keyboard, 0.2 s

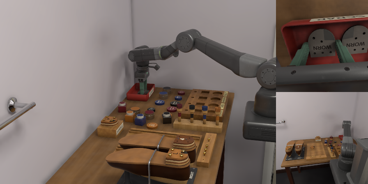R 4 764 2081, 0 100 0, -27 0 -96, 56. Base. Camera 783, -1 35 94, 100 4 0

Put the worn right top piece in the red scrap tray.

> z15
